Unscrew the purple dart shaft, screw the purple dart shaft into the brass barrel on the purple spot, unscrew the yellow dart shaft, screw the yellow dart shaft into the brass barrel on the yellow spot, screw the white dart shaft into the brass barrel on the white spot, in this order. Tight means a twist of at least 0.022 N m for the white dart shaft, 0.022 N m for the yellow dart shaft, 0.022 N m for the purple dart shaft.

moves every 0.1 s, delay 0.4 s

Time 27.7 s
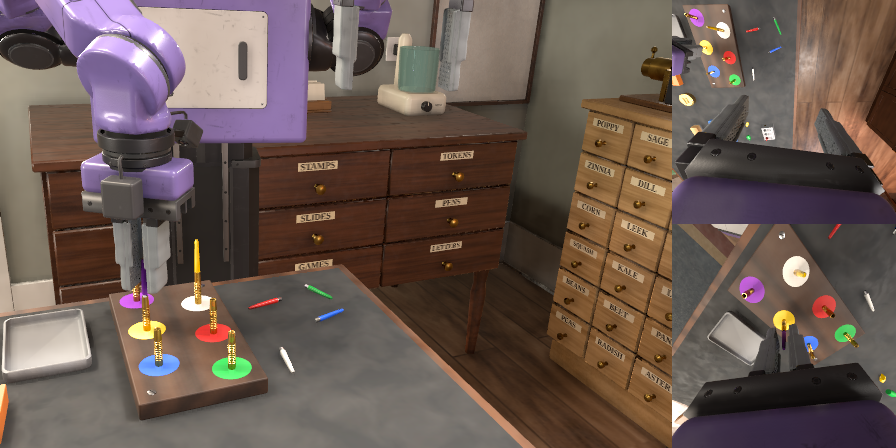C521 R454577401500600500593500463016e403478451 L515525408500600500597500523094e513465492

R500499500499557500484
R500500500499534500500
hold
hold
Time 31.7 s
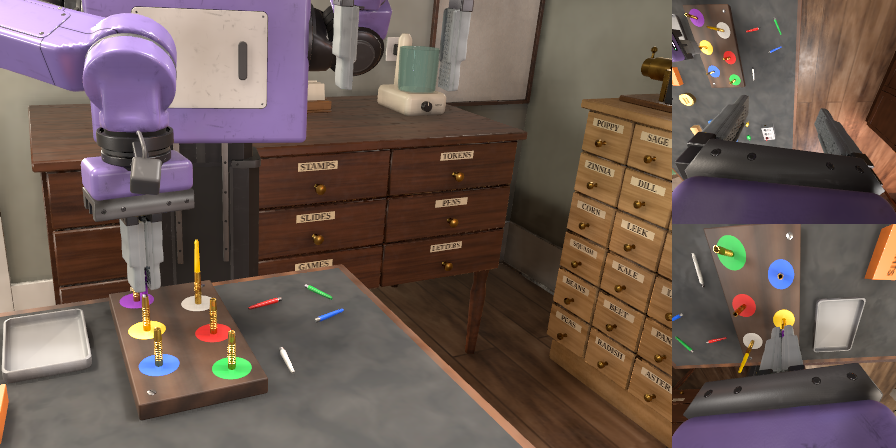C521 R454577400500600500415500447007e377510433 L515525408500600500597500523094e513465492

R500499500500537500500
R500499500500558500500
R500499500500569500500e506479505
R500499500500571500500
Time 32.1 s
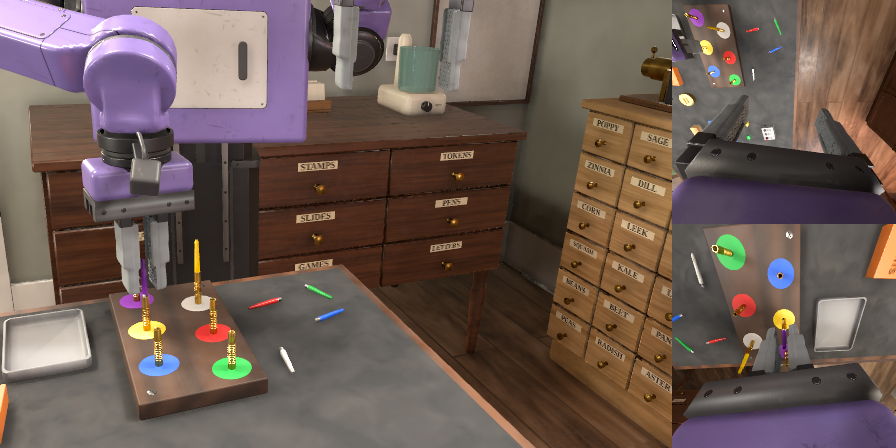C521 R454577401500600500415500448016e377510433 L515525408500600500597500523094e513465492

R500499500500571500500e507481506
R500499500500571500500
R500499500500571500500
R500499500500572500500e511479508
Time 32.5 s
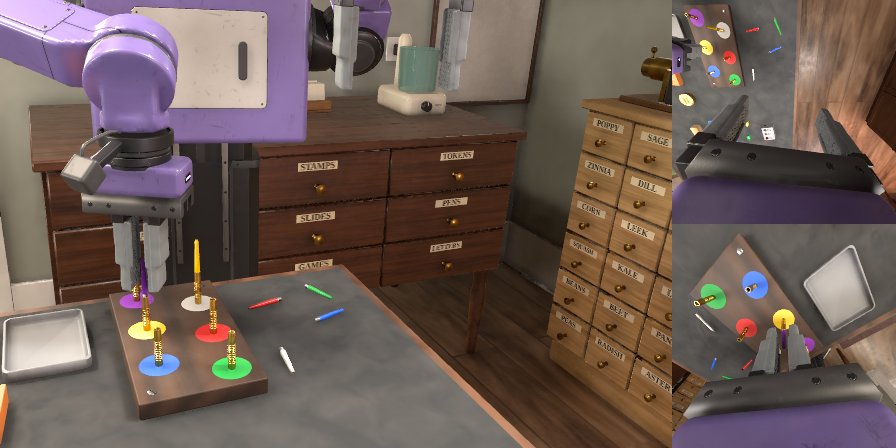C521 R454577401500600500404500526016e379504435 L515525408500600500597500523094e513465492

R500500500500572500500
R500500500500571500500
R500500500500571500500e515480511
R500499500500571500500
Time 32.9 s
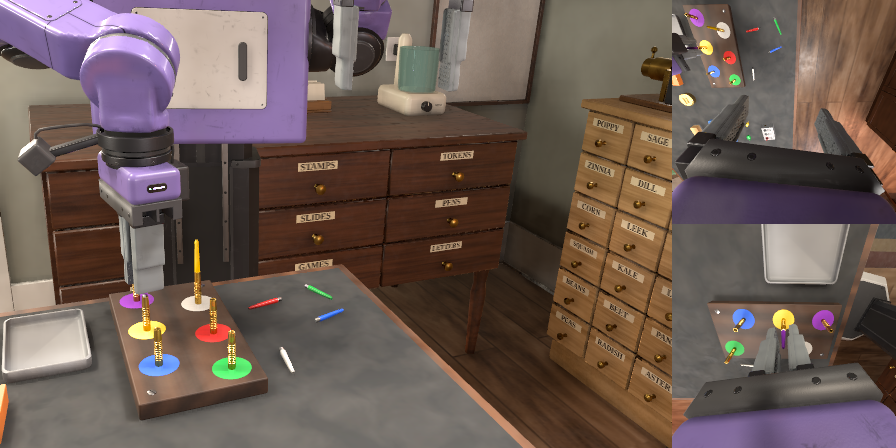C521 R454577400500600500460500592016e383496437 L515525408500600500597500523094e513465492

R500500501500571500500
R500499500500571500500e519481514
R500500500500571500500
R500499500500571500500
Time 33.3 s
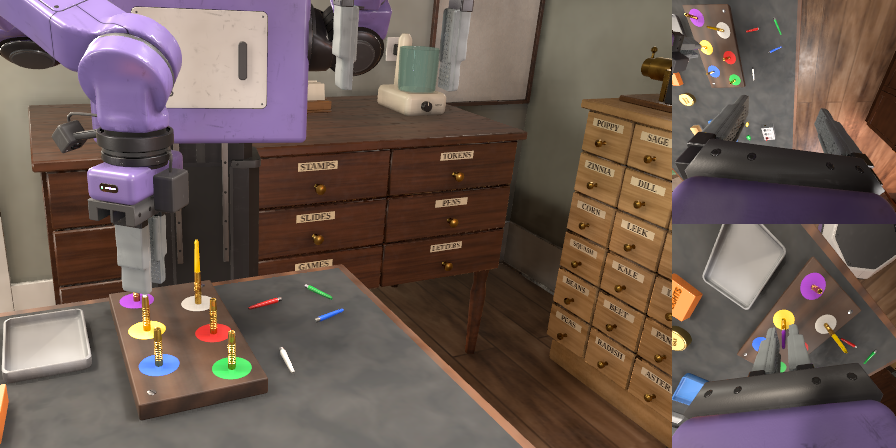C521 R454577400500600500547500588016e389488441 L515525408500600500597500523094e513465492

R500500500500571500500e522485517
R500499500500571500500
R500500500500571500500
R500500500500571500500e524491518
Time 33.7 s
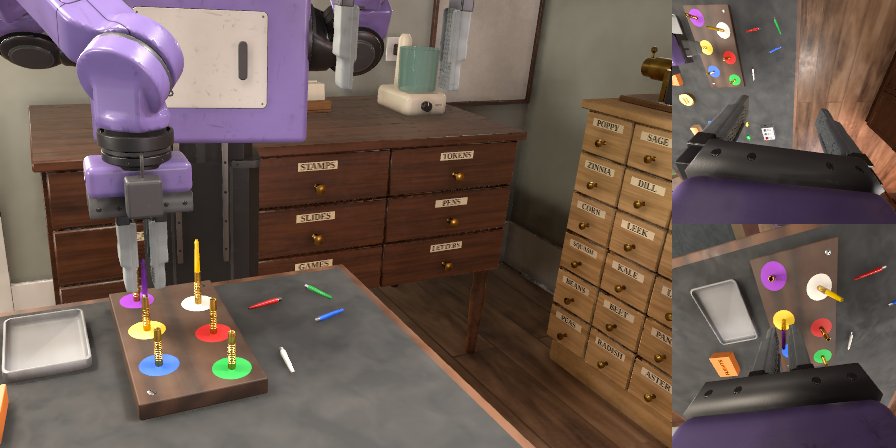C521 R454577400500600500596500529016e394483445 L515525408500600500597500523094e513465492

R500500500500571500500
R500499500500571500500
R500500500500571500500
R500499500499558500484e519498514
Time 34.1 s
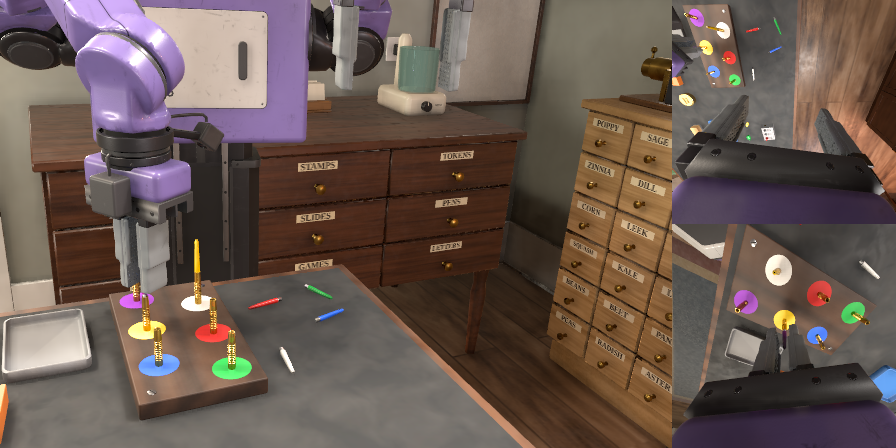C521 R454577400500600500582500443016e403478451 L515525408500600500597500523094e513465492

R500500500500534500500
hold
R499500501500502500500
R499499501500486500500
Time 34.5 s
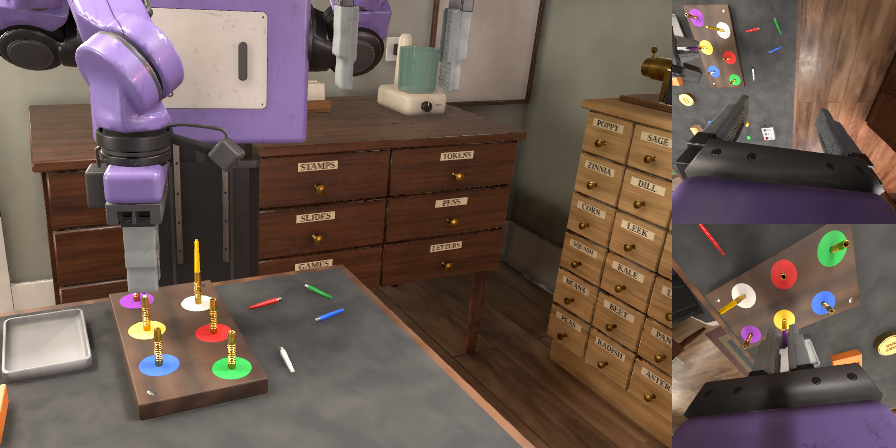C521 R454577401500600500499500400011e415476459 L515525408500600500597500523094e513465492

R499499501500462501500
R499498501500441501500
R499497501500431500500
R499497501501429500500e472504481
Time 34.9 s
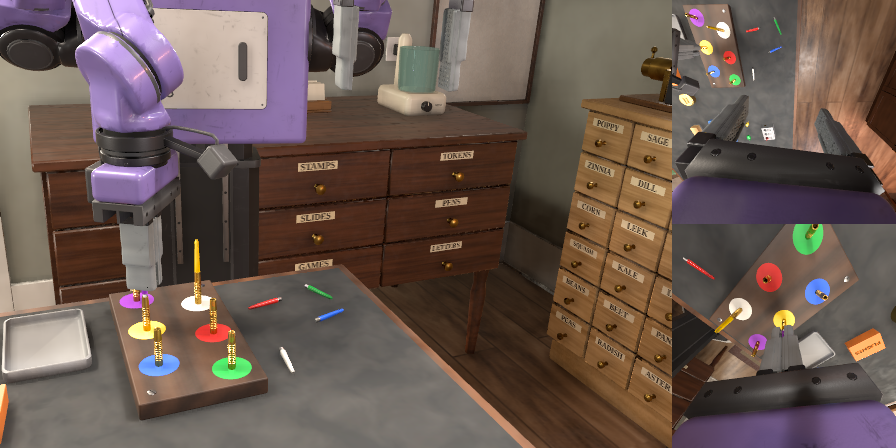C521 R454577400500600500491500400004e415476459 L515525408500600500597500523094e513465492

R499497501501429500500
R500497500501429500500
R500497500501429500500e473512481
R500497500500429500500
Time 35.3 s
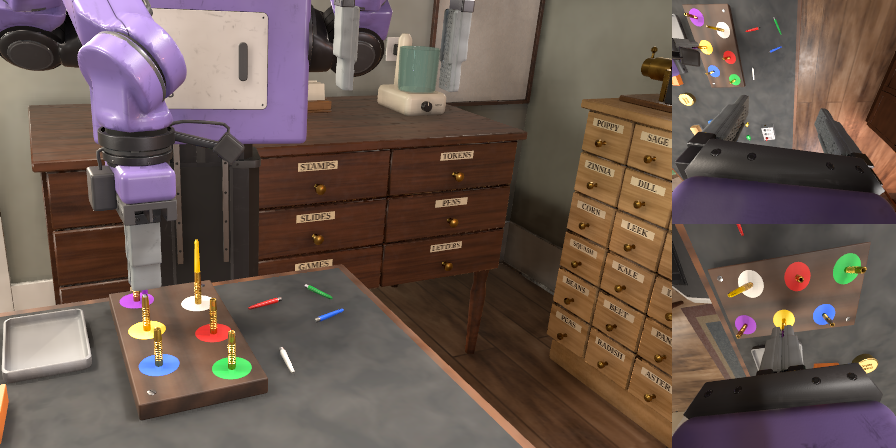C521 R454577400500600500565500424004e407477454 L515525408500600500597500523094e513465492

R500497500500429499500
R500497500500429499500e475516484
R500497500500429500500
R500497501500429500500
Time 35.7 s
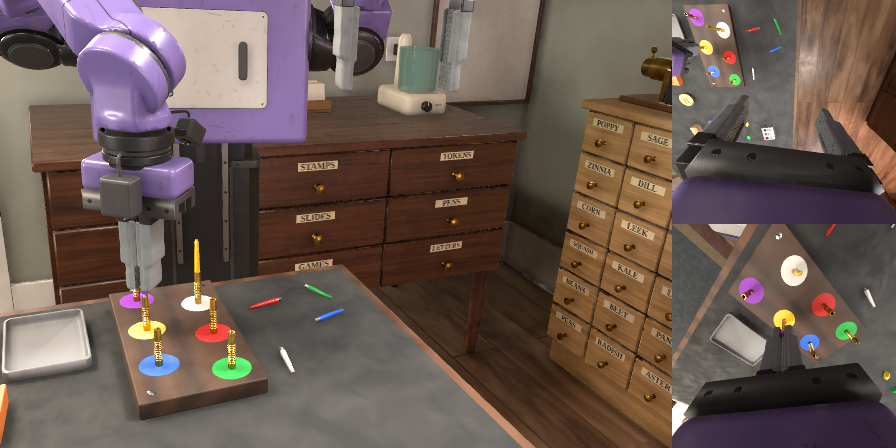C521 R454577400499600500600501503004e398481447 L515525408500600500597500523094e513465492

R500497501500429500500e480520486
R500497501500429500500
R500497501500429500500
R500497501501428500500e485522490
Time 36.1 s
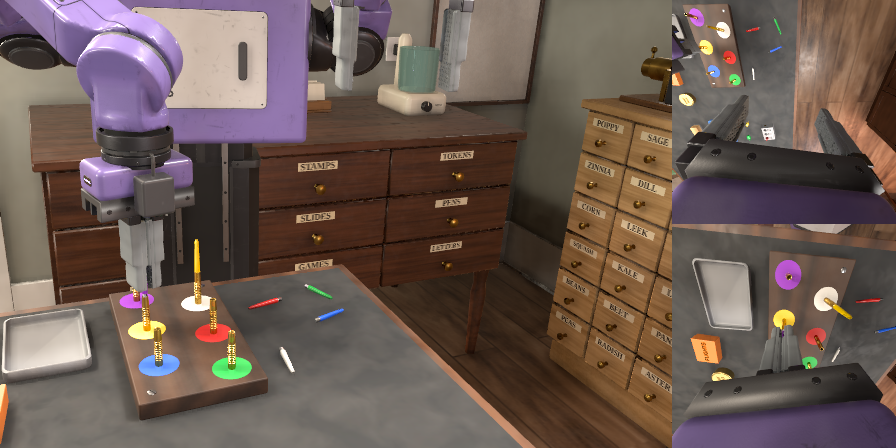C521 R454577400500600500560500580004e390487442 L515525408500600500597500523094e513465492

R500497501500428500500
R500497501500429500500
R500497501500429499500e489522492
R500497501501429499500
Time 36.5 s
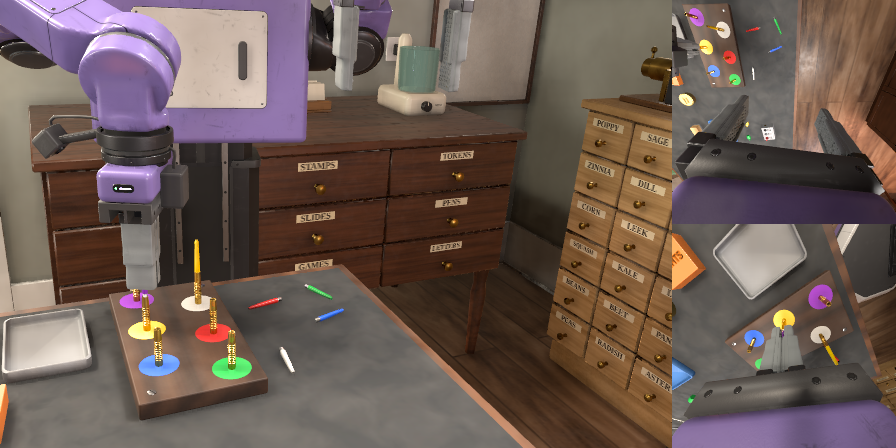C521 R454577400499600500475500597004e384494438 L515525408500600500597500523094e513465492

R500497501501429500500e491524493
R500497502500429500500
R500498502500429500500
R500498502500442499500
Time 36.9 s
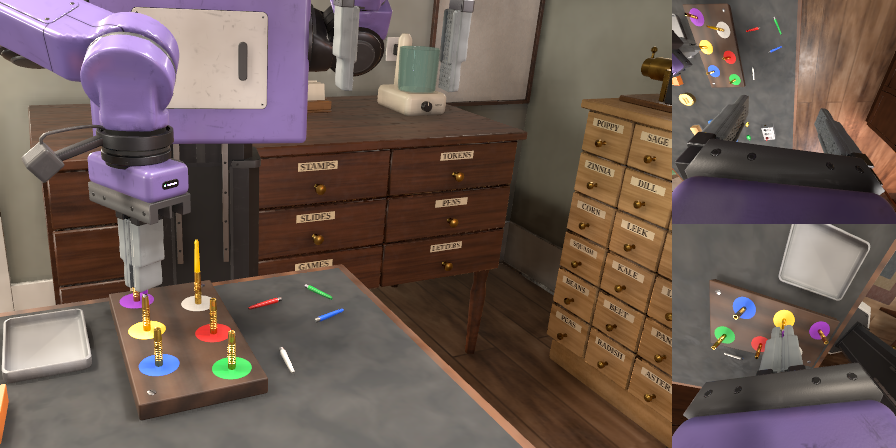C521 R454577400500600500409500541004e380503435 L515525408500600500597500523094e513465492

R500498501500466500500e497511498
R500498501500487500500
hold
hold
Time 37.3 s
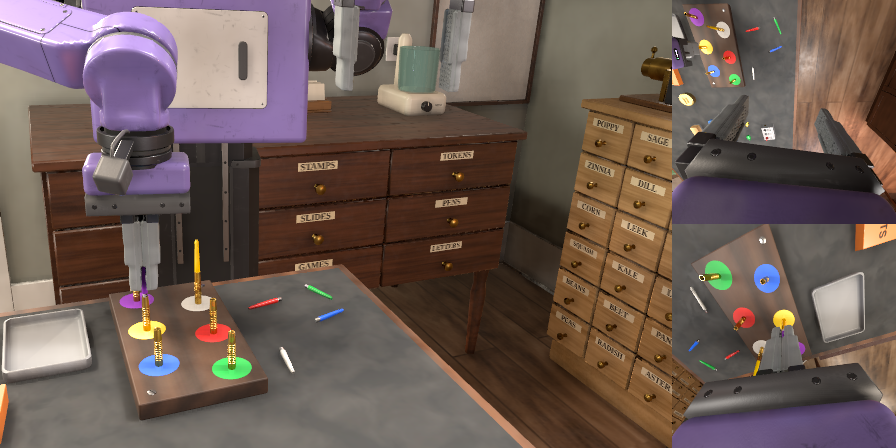C521 R454577400500600500406499465004e378508433 L515525408500600500597500523094e513465492

hold
R499498501500500500512
hold
hold
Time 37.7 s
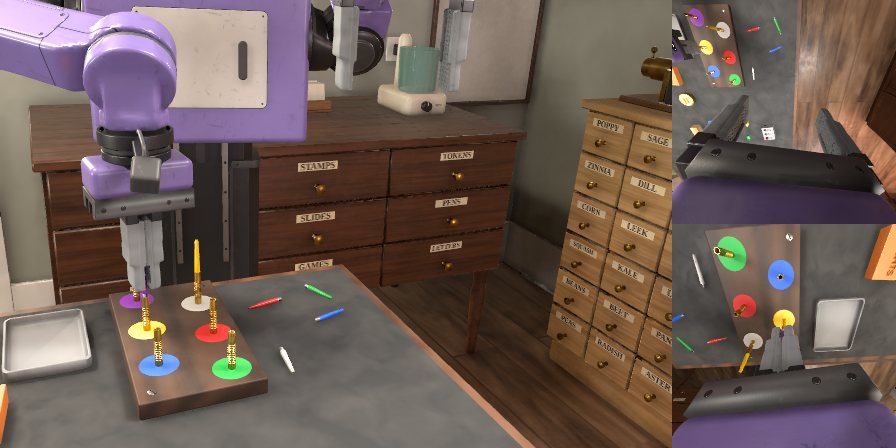C521 R454577400500600500415500447004e377511433 L515525408500600500597500523094e513465492

hold
R500501500500514500500
R500502500500537500500
R500501501500558500500e505484503
R500500501500569500500
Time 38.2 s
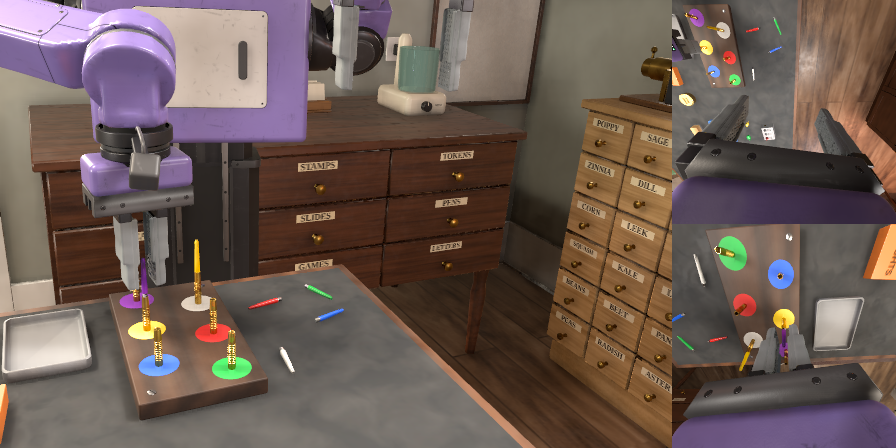C521 R454576400500600500415500447016e377511433 L515525408500600500597500523094e513465492

R500500501500571500500
R500500500500572500500e508479506
R500500500500571500500
R500499500500571500500
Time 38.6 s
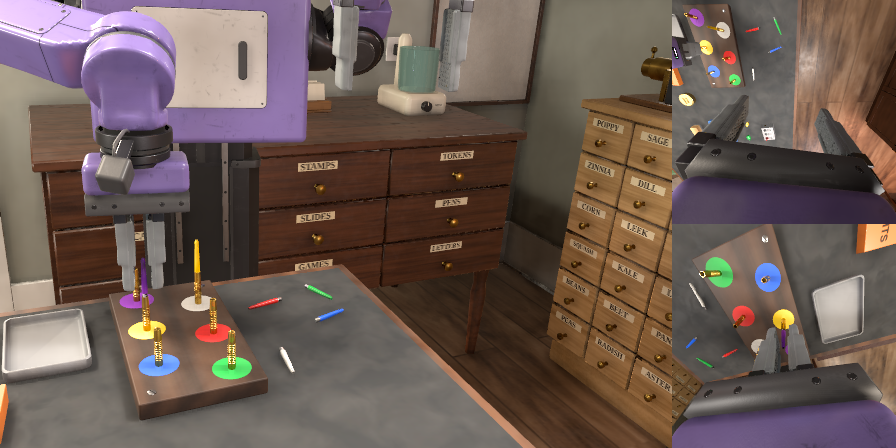C521 R454577400500600500400500493016e378506434 L515525408500600500597500523094e513465492

R500499500500571500500e511479508
R500499500500571500500
R500499500500571500500
R500499500500571500500e515480511
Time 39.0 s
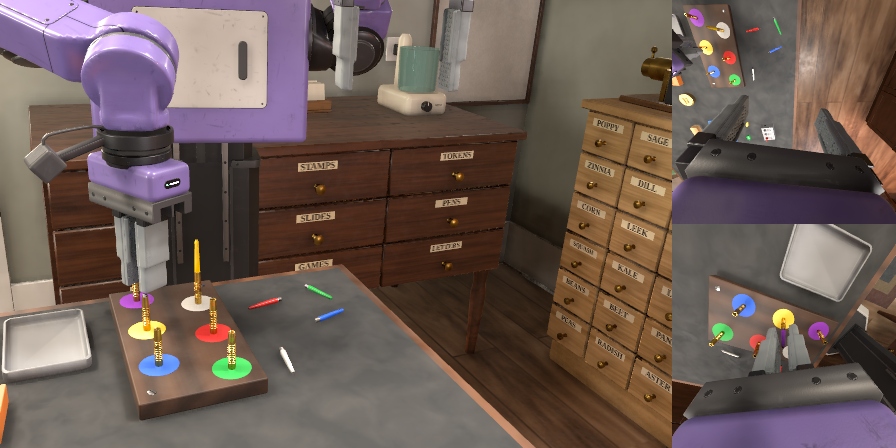C521 R454577401500600500432500574016e382498436 L515525408500600500597500523094e513465492

R500499500500572500500
R500500500500571500500
R500499500500571500500e519481514
R500500500500571500500
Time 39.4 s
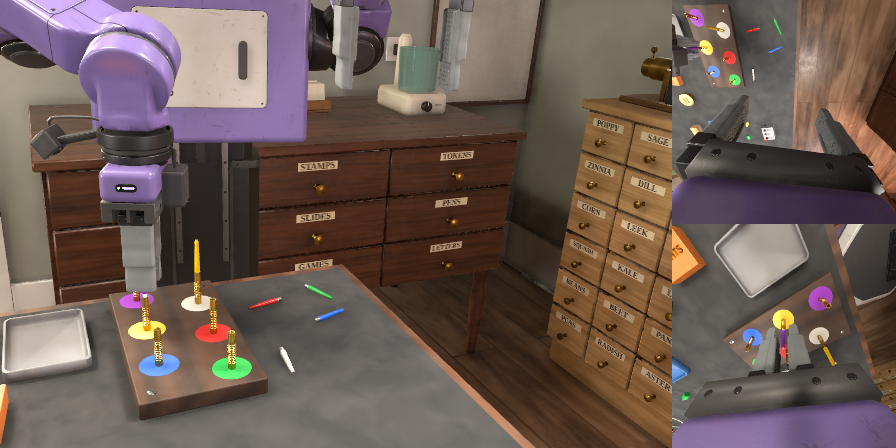C521 R454577401500600500504500600016e385492439 L515525408500600500597500523094e513465492

R500500500500571500500
R500500500500571500500e522485517
R500499500500571500500
R500499500500571500500
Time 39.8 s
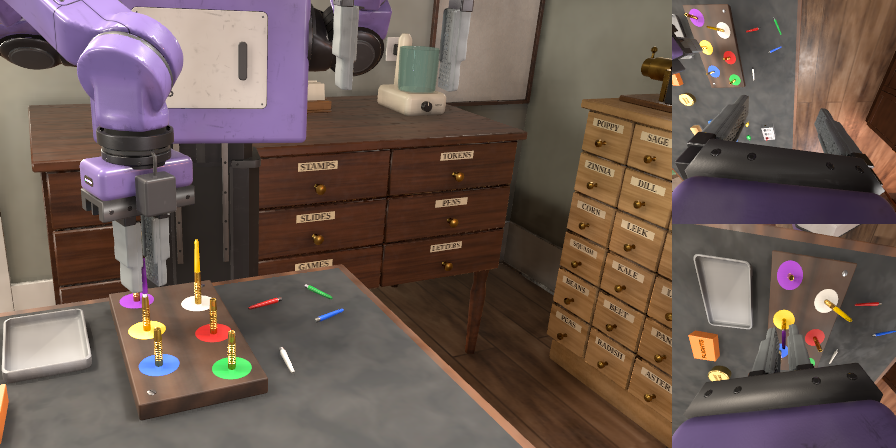C521 R454577400500600500581500559016e392485443 L515525408500600500597500523094e513465492

R500499500500571500500e524490518
R500499500499571500500
R500500500499571500500
R500500500500571500500e524496517
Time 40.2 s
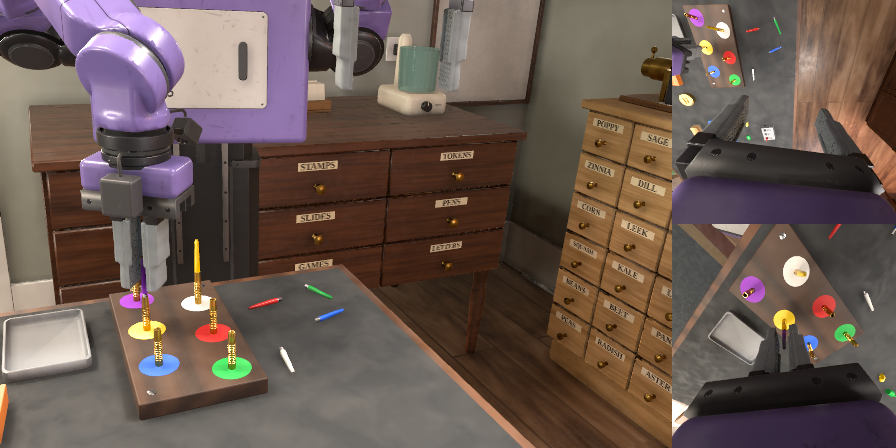C521 R454577401500600500593500463016e403478451 L515525408500600500597500523094e513465492

R500500500500558500484
R500500500500534500500
hold
hold
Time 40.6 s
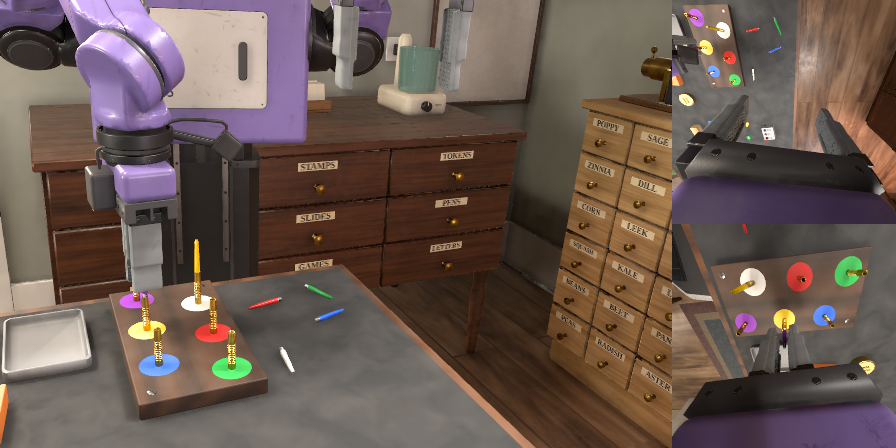C521 R454577400500600500529500404016e412476457 L515525408500600500597500523094e513465492

R500500501500486500500
R500499501500462500500
R500498501500441500500
R500497501501431500500e472503482
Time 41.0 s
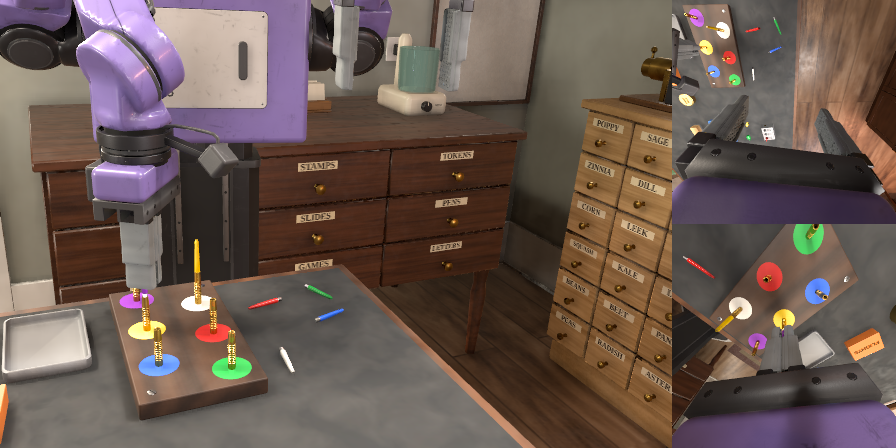C521 R454577400500600500488500401004e415476459 L515525408500600500597500523094e513465492

R500497501501429500500
R500497501501429500500
R500497501501429499500e472510481
R500497501501429499500
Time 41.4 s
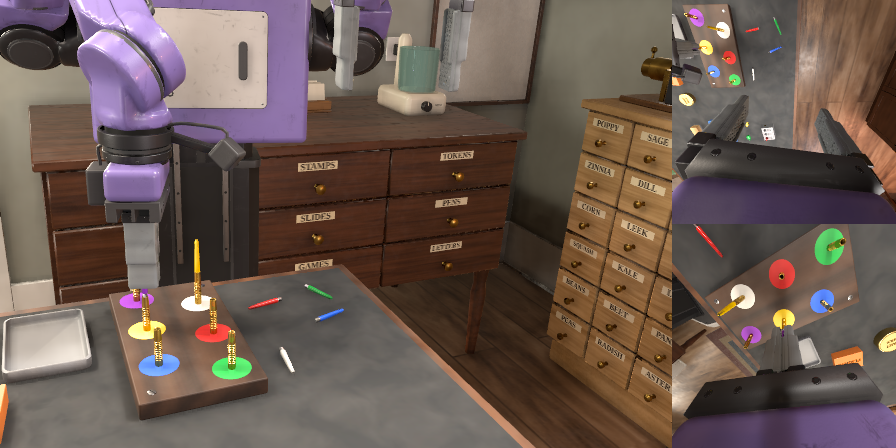C521 R454577400500600499526500403004e412476457 L515525408500600500597500523094e513465492

R500497501501429500500
R500497501500429500500e475515482
R500497501500429500500
R500497501500429499500
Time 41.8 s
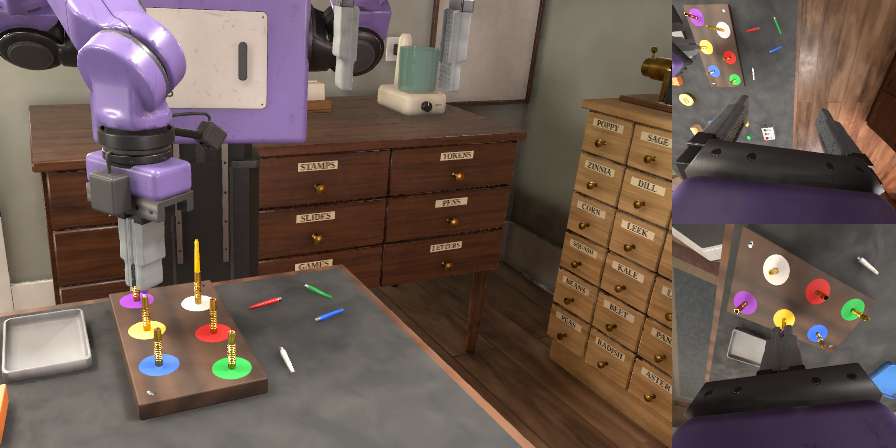C521 R454577400500600500595500470004e399479449 L515525408500600500597500523094e513465492

R500497501501429499500e479520485
R500497501500429500500
R500497501500429500500e482522487
R500497501500429500500
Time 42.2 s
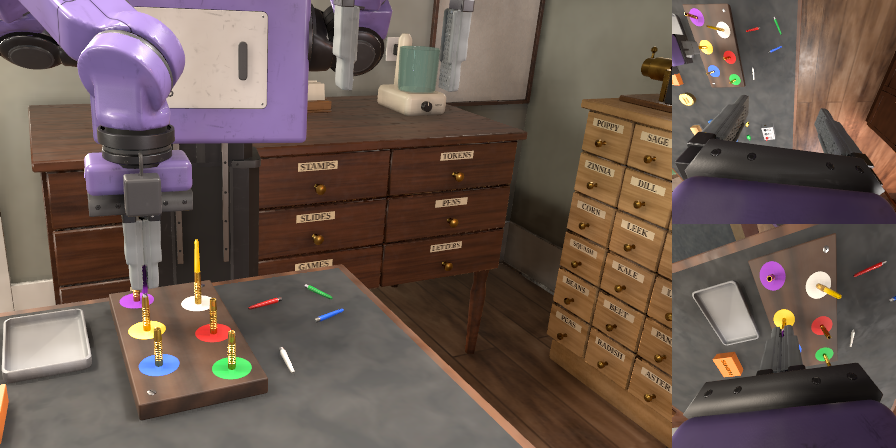C521 R454577400499600500589501546004e393484444 L515525408500600500597500523094e513465492

R500497501500429500500
R500498501500429500500e487522491
R500501501500429500500
R500502500501429500500
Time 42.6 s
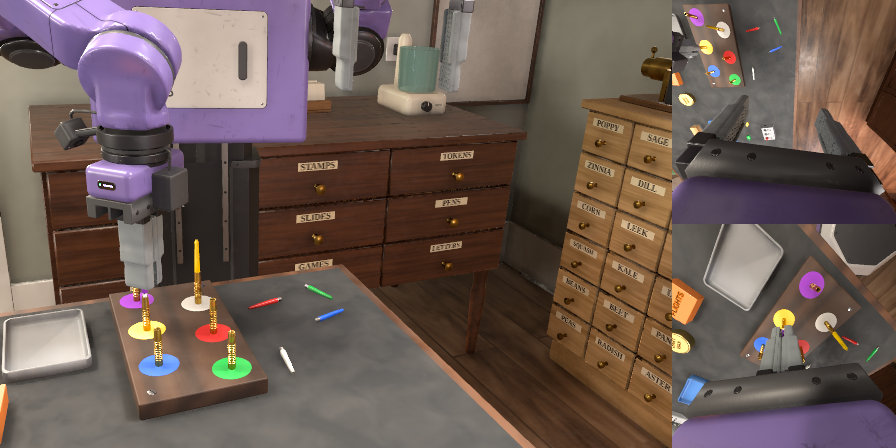C521 R454577400500600500508500600004e384493438 L515525408500600500597500523094e513465492

R500501500500429500500e491522493
R500501501500429500500
R500500501500429500500e492524494
R500500500500429500500
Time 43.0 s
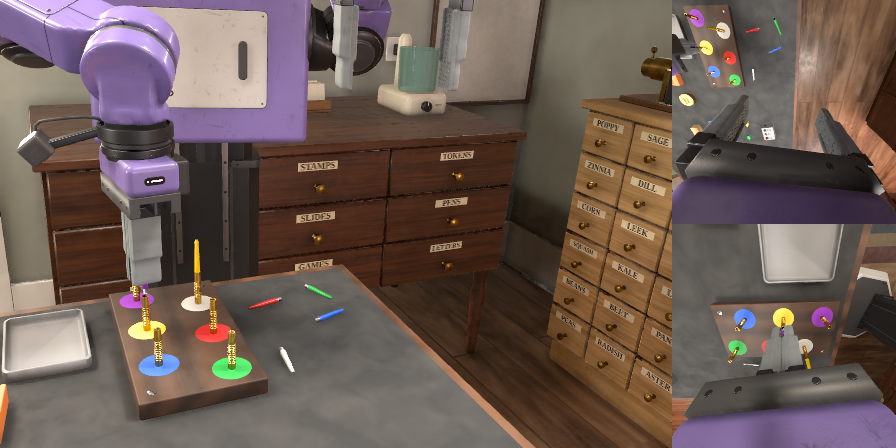C521 R454576400500600500427500569004e380500436 L515525408500600500597500523094e513465492

R500500499500442500500
R500500500500466500500
R500500501500487500500
hold
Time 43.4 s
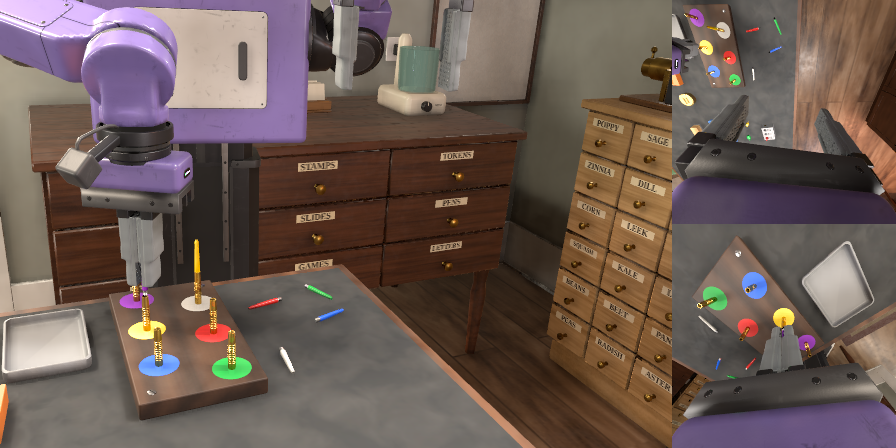C521 R454576401500600500401500486004e378509433 L515525408500600500597500523094e513465492

hold
hold
R500498500
R500495500
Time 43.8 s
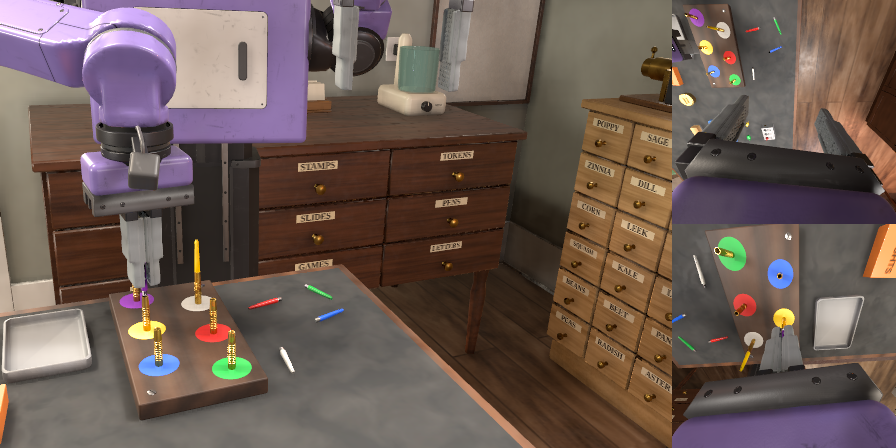C521 R454576400500600500415500448004e377510433 L515525408500600500597500523094e513465492

R499491502500499500500
R497489506500497500500
R493490515500492500500e487498502
R488492523500487500500
R485496530500483500500
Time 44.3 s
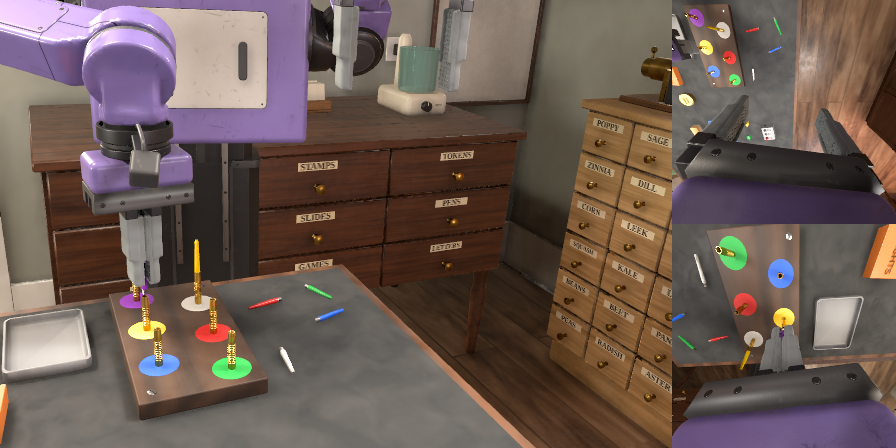C521 R454575400500600500415500447004e377510433 L515525408500600500597500523094e513465492

R483500533501482500500
R486505528501485501500
R490508520501489501500
R495509510
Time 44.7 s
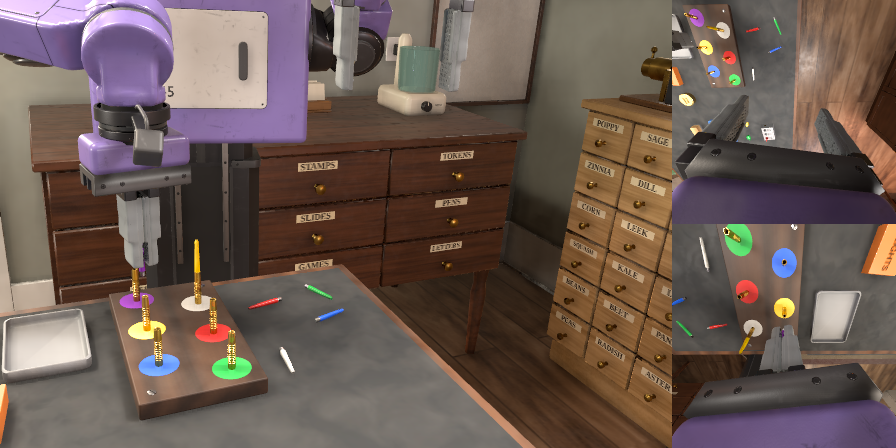C521 R451572406500600499421500438004e371509434 L515525408500600500597500523094e513465492

R498508504
hold
hold
hold
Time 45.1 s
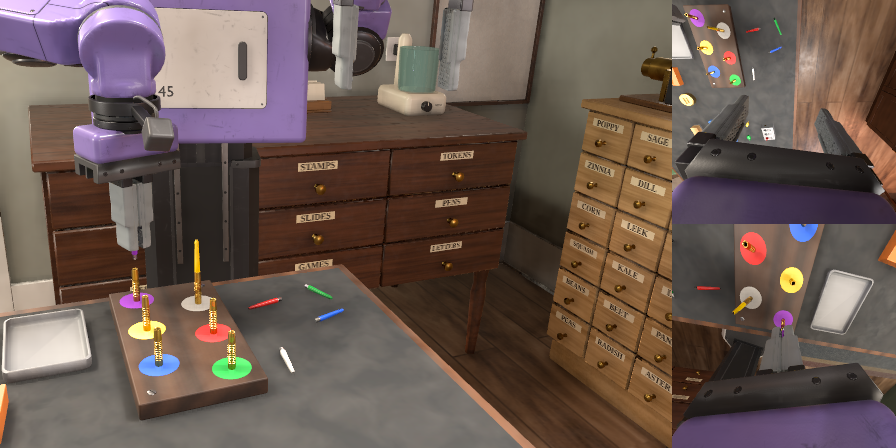C521 R447573416500600500433500425004e366509436 L515525408500600500597500523094e513465492

hold
hold
hold
R500501500500484500500e497508499
R500502501500469499500
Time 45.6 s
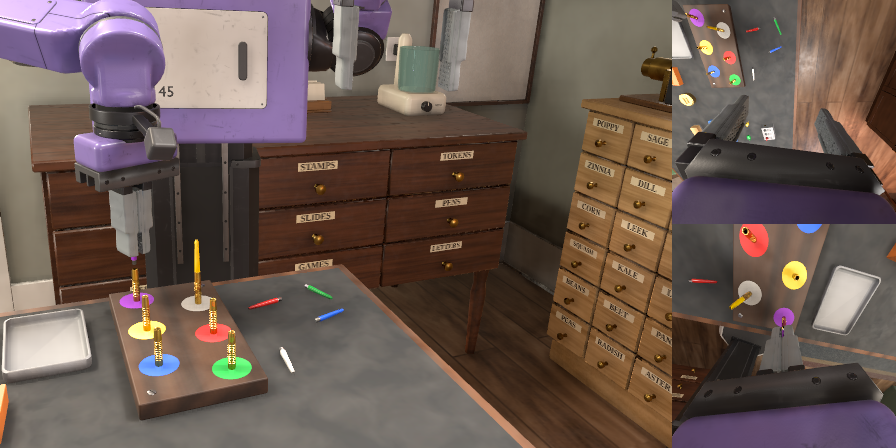C521 R446575416500600500434500425004e366510436 L515525408500600500597500523094e513465492

R500503501500459500500
R500503500500460500500e499515498
R501504500500472500500
R500505500
R500503500
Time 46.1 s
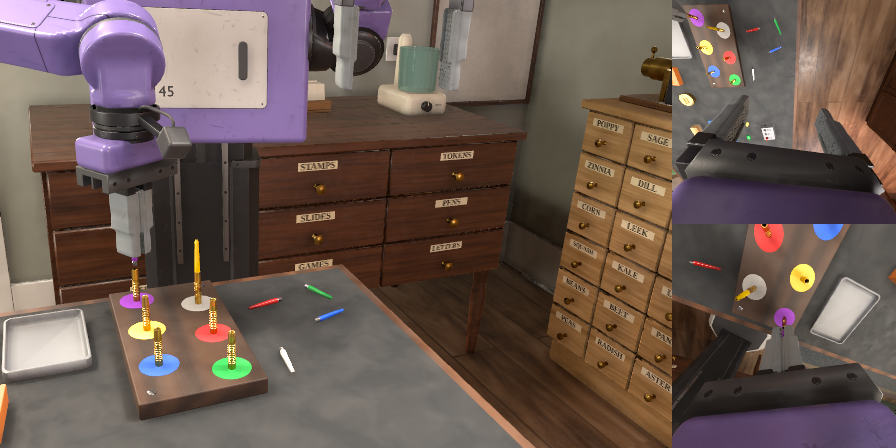C521 R446575416500600500459500409004e365513435 L515525408500600500597500523094e513465492

hold
R500501501500500500500
hold
hold
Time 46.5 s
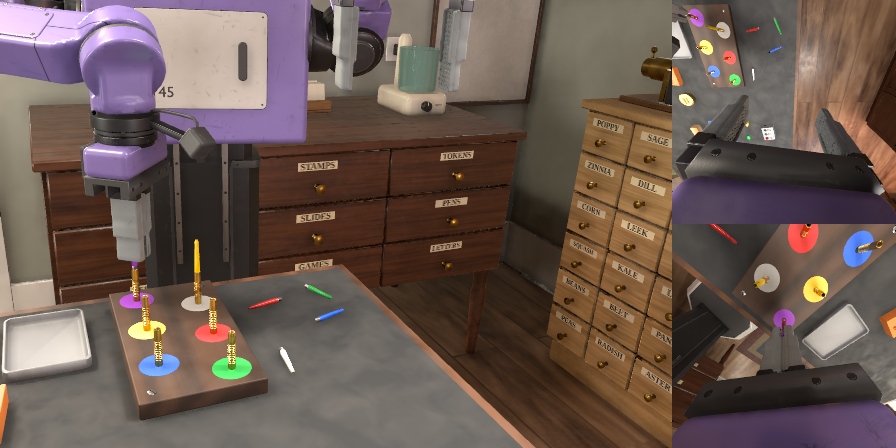C521 R447576416500600500483500401004e365516435 L515525408500600500597500523094e513465492

R500501500500525500500
R500502500500550500500e503487501
R500502500500568500500
R500502501501571500500
R500502501501572500500e504481503
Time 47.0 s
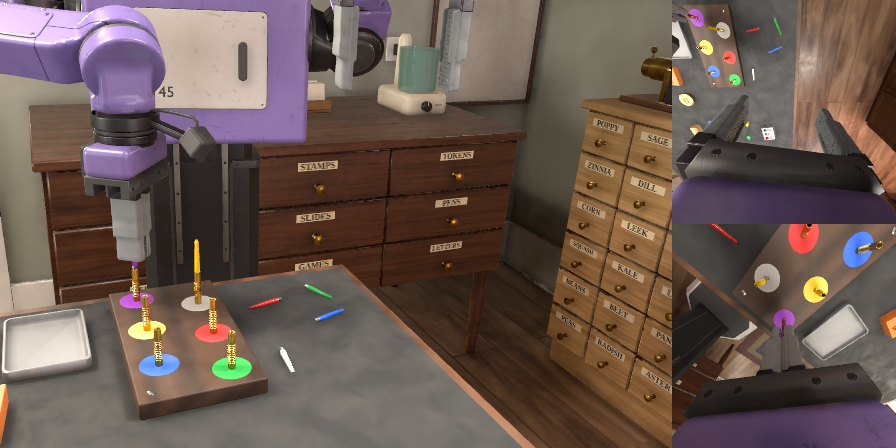C521 R447576416500600500477500403004e365516435 L515525408500600500597500523094e513465492

R500502501501572500500
R500502501501572501500
R500502501501571500500e507478505
R500502501501572500500
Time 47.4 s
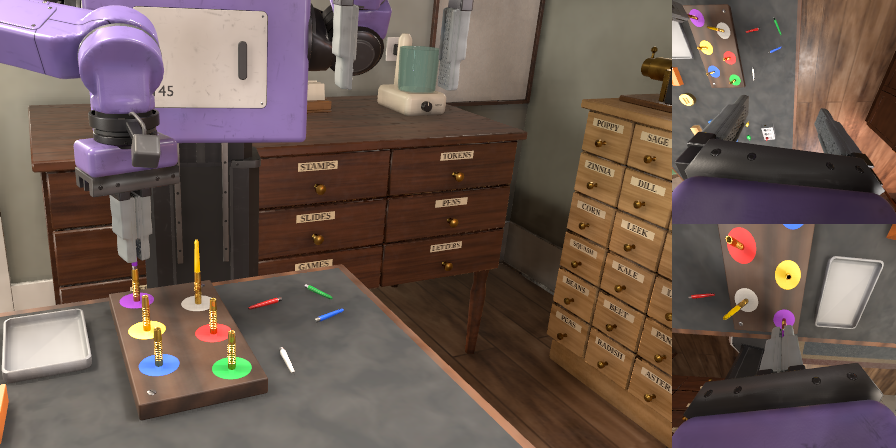C521 R446577416501600500411500455004e366508436 L515525408500600500597500523094e513465492

R500502501500572500500e508479506
R500502501501572501500
R500502502501572500500e511478508
R500502502501572500500
